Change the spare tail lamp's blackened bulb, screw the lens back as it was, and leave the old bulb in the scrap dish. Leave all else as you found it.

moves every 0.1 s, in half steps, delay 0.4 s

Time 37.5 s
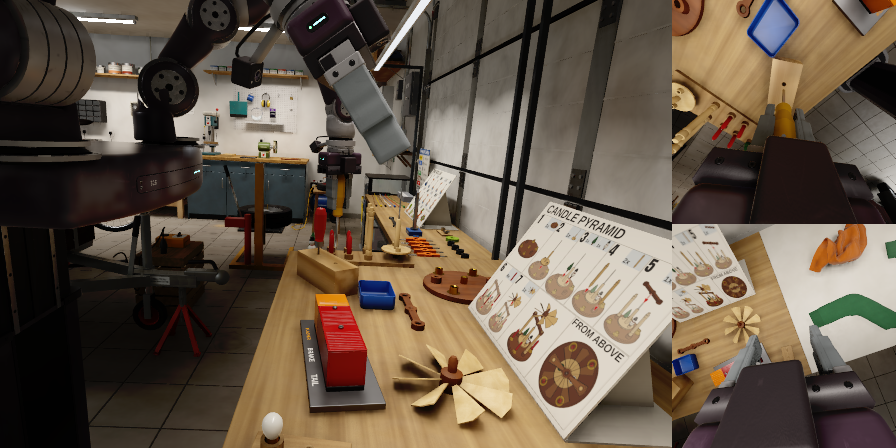C513 R515509342555583490482500402070e435411357 L504549490500600500416500446027e470432475

L502472490500506498500
L510450478502514492500
L521454448508532482500
L532472419513550472500
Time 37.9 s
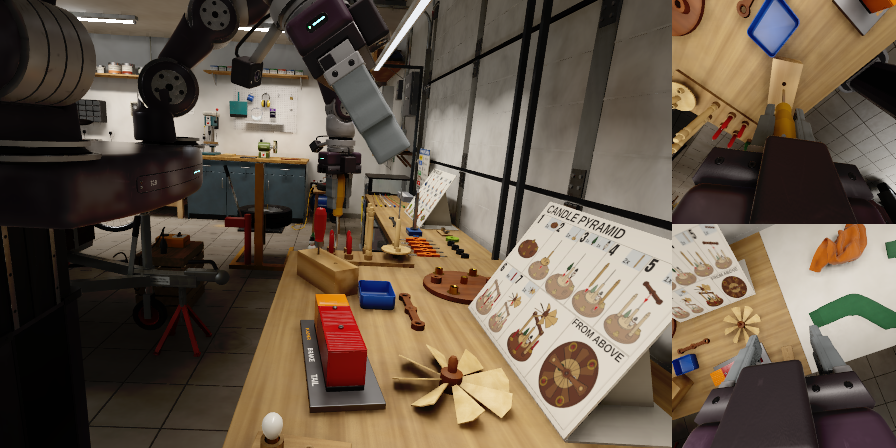C513 R515509342555583490482500402070e435411357 L504548490500600500416500446027e470431475

L540480403515560466500
L544480401515562464500
L544480401513562464500
L542482399513560466500
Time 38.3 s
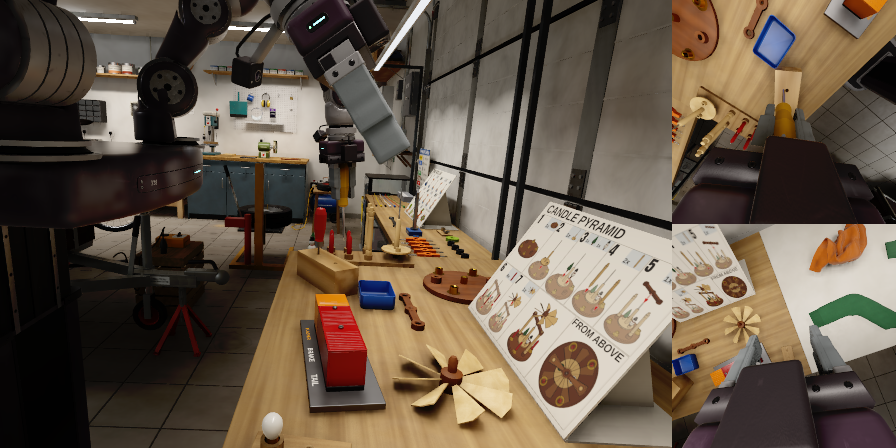C513 R515509342555583490482500402070e435411357 L508540480513599504407514466027e464425467

L538484393515560468500
L530486389515560472500
L514492388516562486500
L496502388516562502500
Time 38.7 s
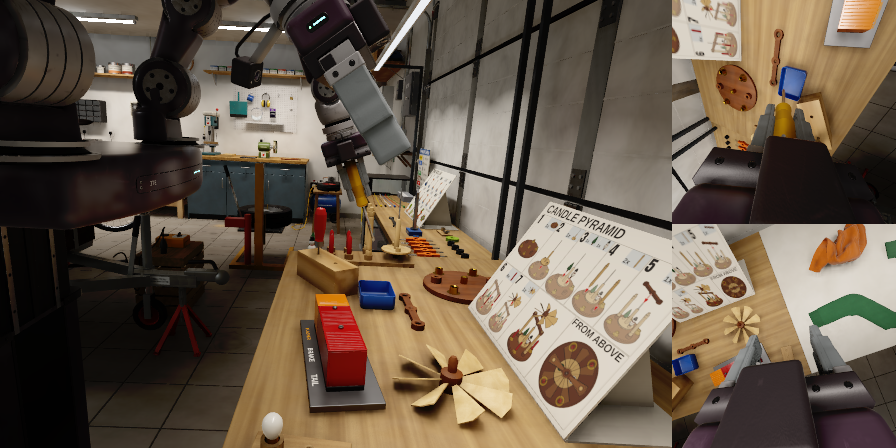C513 R515509342555583490482500402070e435411357 L518537460540592502409539511027e461423456

L476512392518562520500
L464518397521562530500
L458518397521562534500
L454520395521562536500
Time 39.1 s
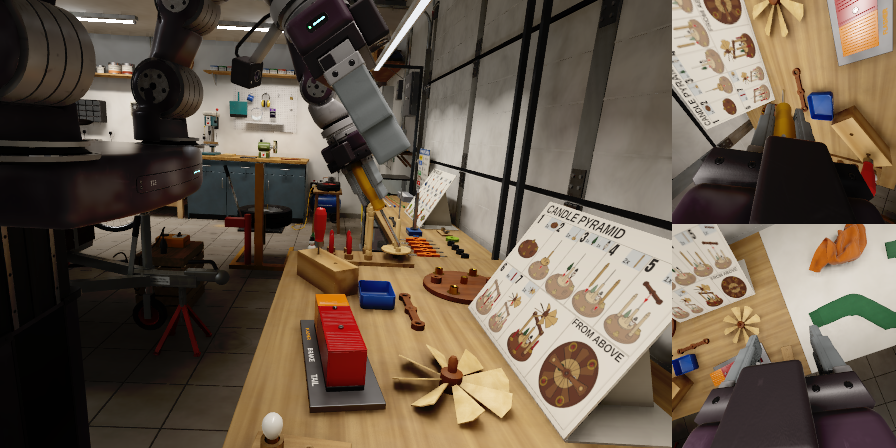C513 R515509342555583490482500402070e435411357 L521536437548587493428544553027e461423447

L454520401521560536500
L458518411519556532500
L464520429515546526500
L471524449508534520500
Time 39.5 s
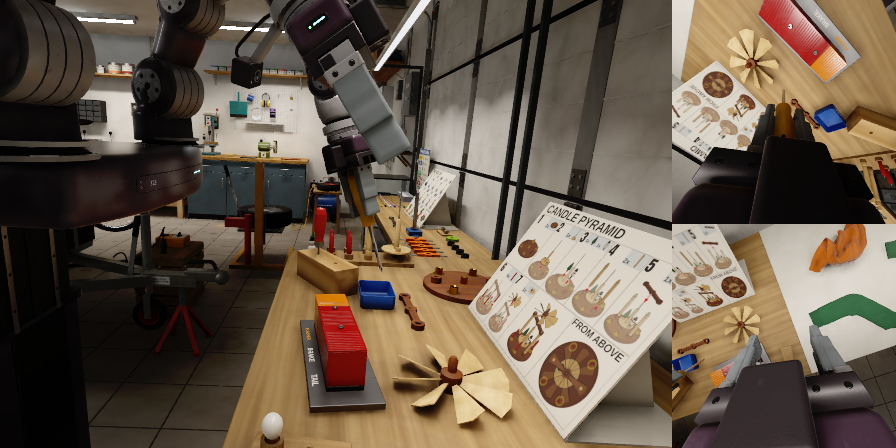C513 R515509342555583490482500402070e435411357 L513540416522597492453518586027e464426436

L479526472504520512500
L488524490
L494516500
L496506502
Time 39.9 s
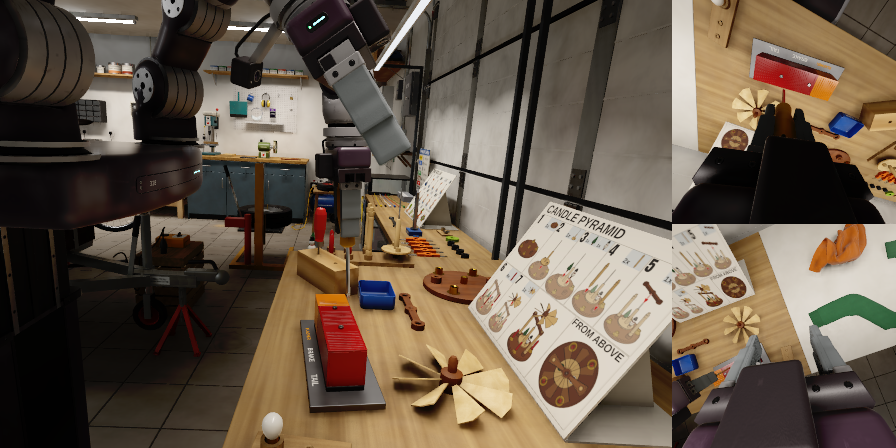C513 R515509342555583490482500402070e435411357 L506544401502600500483501598027e467433424

L496500502
hold
hold
hold
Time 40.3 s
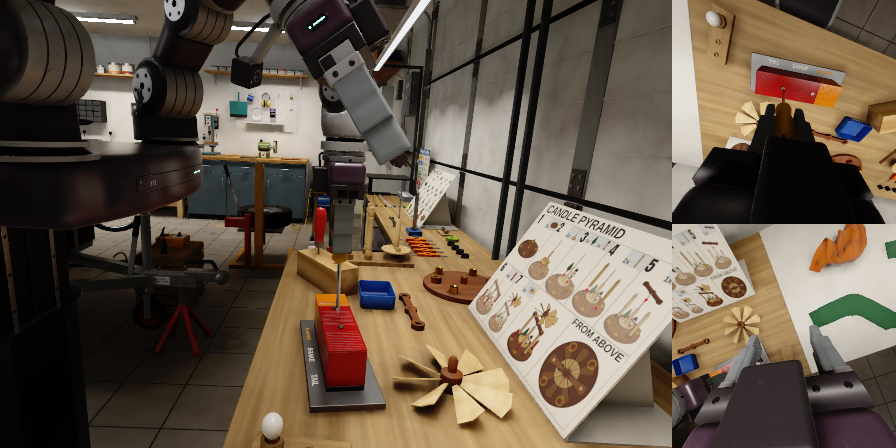C513 R515509342555583490482500402070e435411357 L504548399500600500486500599027e468435422

hold
hold
hold
L498500504
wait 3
L504516504
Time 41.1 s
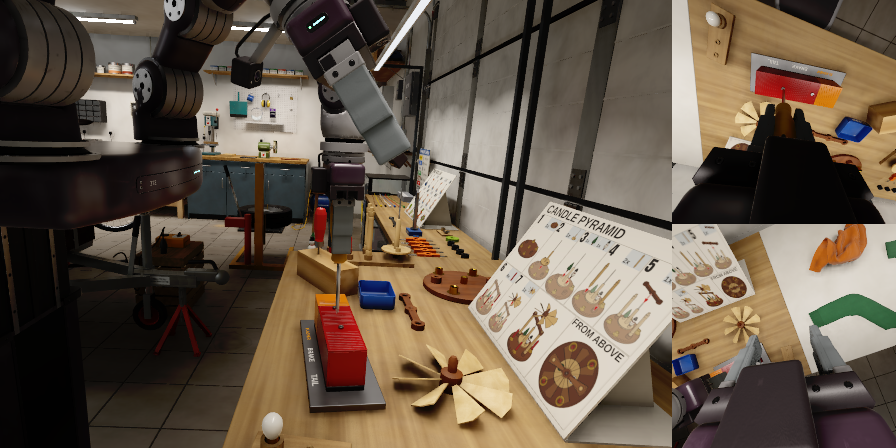C513 R515509342555583490482500402070e435411357 L504548399500600500486500599027e468435422

L512532504
L510526504
L504512502
L496508500
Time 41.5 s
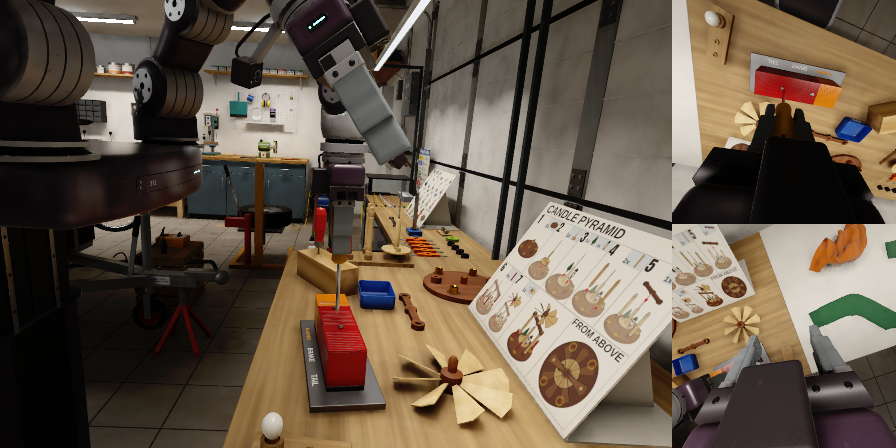C513 R515509342555583490482500402070e435411357 L504549400500600500486500599027e469435422

L496512500500494500500
L496512500498462500500
L498514502498424502500
L498514500498400502500
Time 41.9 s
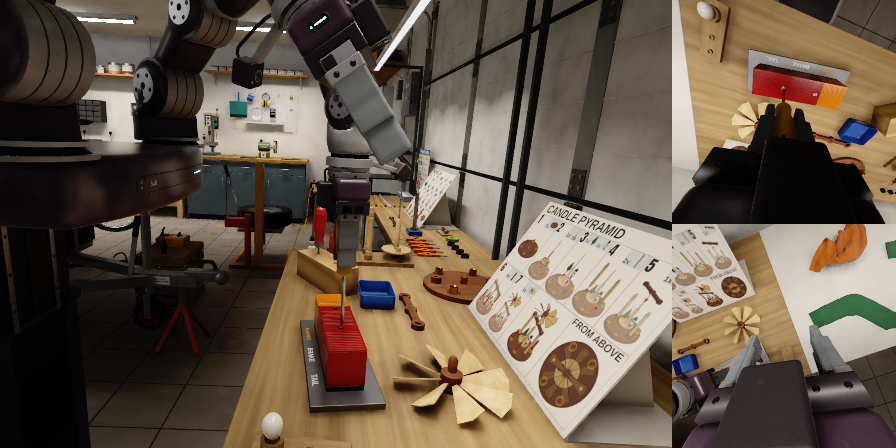C513 R515509342555583490482500402070e435411357 L506553400500600500486500599027e472439421

L498512500498392502500
L496512500498388502500
L498512500498386502500
L498512500498386502500
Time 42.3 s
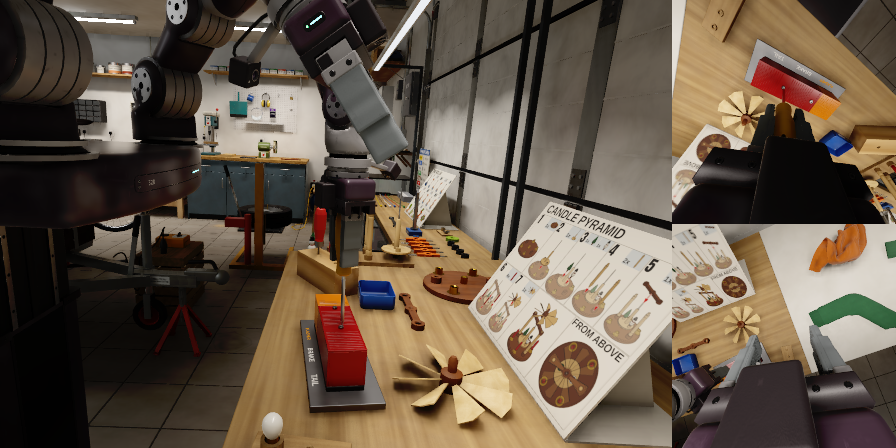C513 R515509342555583490482500402070e435411357 L506553400500600500442500582027e472440421

L500512502498386500500
L500512502496386500500
L500512502498384500500
L500512502498384500500
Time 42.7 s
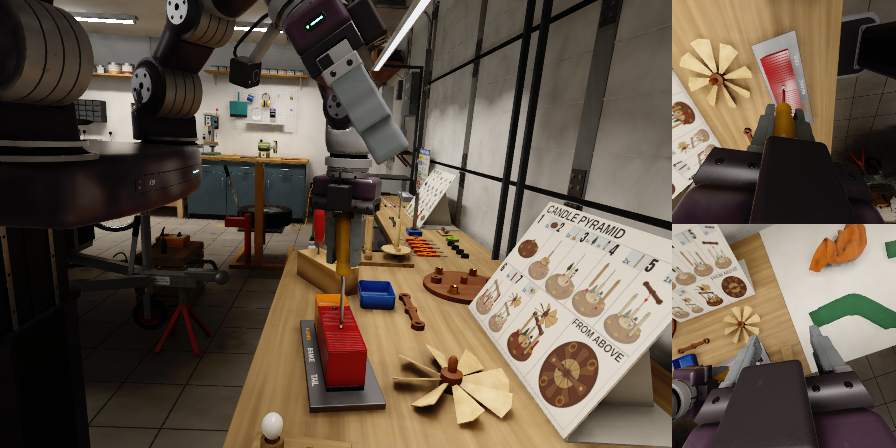C513 R515509342555583490482500402070e435411357 L506553400500600501401500513027e472440421

L500512502498386500500
L500512502498386498500
L500512502498386498500
L502512504498386500500
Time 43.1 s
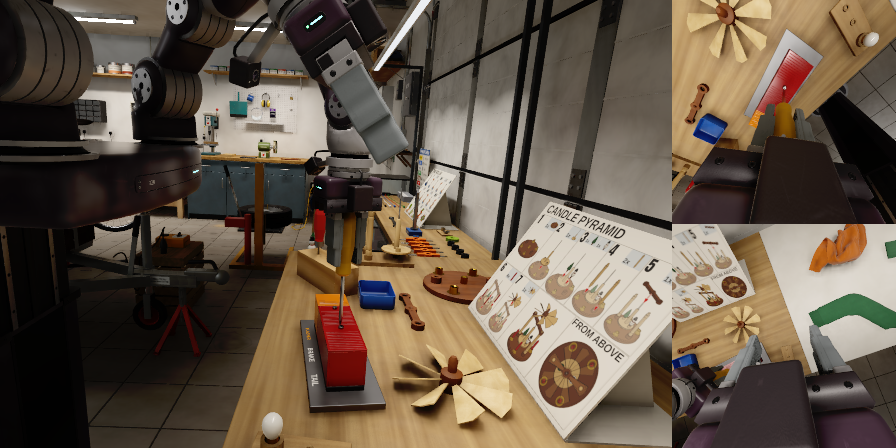C513 R515509342555583490482500402070e435411357 L506553400499600500424500435027e472440421

L502512504500386500500
L500512504500386500500
Re500502500 L500512504500386498500e508502494
L498512504500386498500
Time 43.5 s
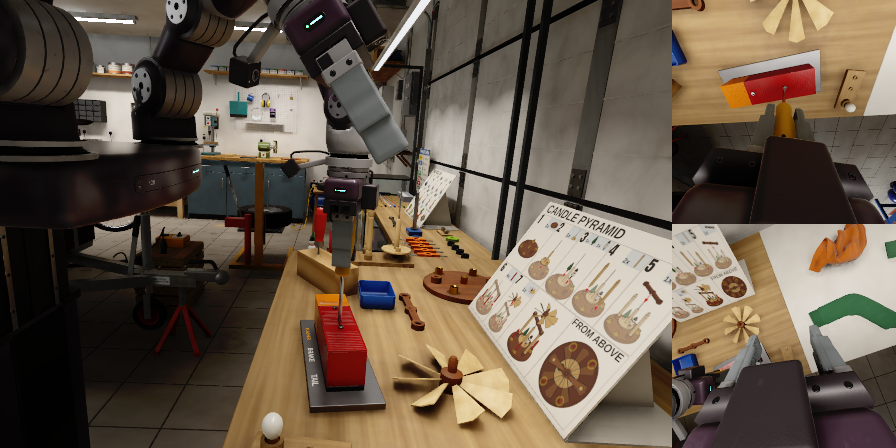C513 R515509342555583490482500402070e435411357 L506553400499600500497500400027e472440421

L498512504500386498500
L498512504500386500500
L498512502498386500500
L498512502500384500500
